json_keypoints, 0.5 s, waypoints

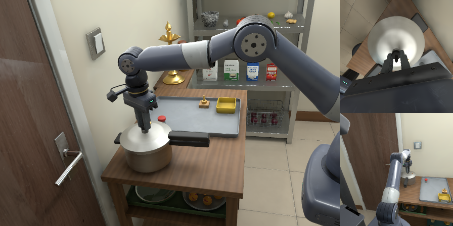R 667 166 995, 1 0 -100, 97 -22 1, 21. Base. Camera 167 746 1486, 48 -71 -52, -86 -51 -10
{"arm": {"points": [666.7, 166.6, 1115.5, 647.2, 171.0, 995.3, 687.6, 161.8, 995.6]}, "base": [0.0, 0.0, 0.000]}

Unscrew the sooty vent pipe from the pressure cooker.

{"arm": {"points": [667.1, 167.1, 1113.5, 657.4, 168.0, 993.4, 677.7, 165.4, 993.5]}, "base": [0.1, -0.1, 0.000]}
